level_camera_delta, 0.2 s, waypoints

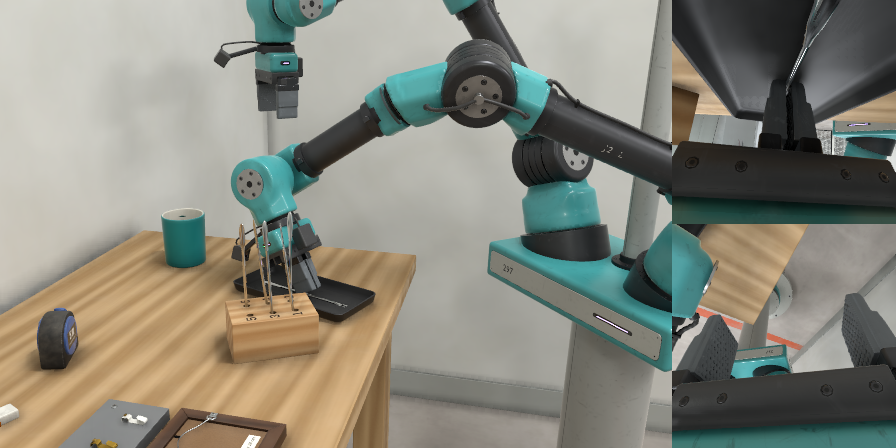R -111 181 1284, 0 100 0, -42 0 91, 94. L -47 440 1041, 40 87 -29, 58 0 81, 3. Camera 464, 0 31 95, 100 0 0

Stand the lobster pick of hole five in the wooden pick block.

R500500500 L500497499501501501497
